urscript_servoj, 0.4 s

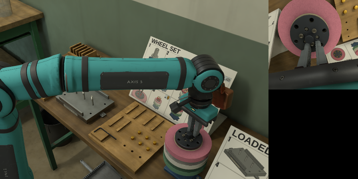R joints 57 2 92 0 85 -31, 398 -525 1008, 0 0 -100, 44 90 0, 13. Base. Camera -211 -608 1644, 70 34 -62, 44 -90 0
servoj([0.9990, 0.0416, 1.6077, -0.0006, 1.4862, -0.5448])
rq_move(225)
set_base([0.000, 0.000, 0.0000])

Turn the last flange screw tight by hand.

servoj([0.9946, 0.0356, 1.6159, -0.0003, 1.4849, -1.3627])
